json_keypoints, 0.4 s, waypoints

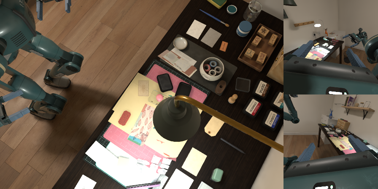R 256 -322 254, 71 70 -7, 65 -62 43, 110. L 302 4 394, 32 -94 -7, -90 -28 -33, 110. Base. Camera 776 -570 1312, -7 35 -94, 97 24 1
{"right": {"points": [171.3, -405.9, 262.8, 214.0, -281.5, 226.3, 299.0, -362.2, 282.6]}, "left": {"points": [263.4, 117.2, 402.5, 243.7, -14.4, 372.6, 360.8, 22.5, 415.2]}, "base": [0.0, 0.0, 0.000]}

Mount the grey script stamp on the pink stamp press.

{"base": [10.5, -2.0, -0.013]}
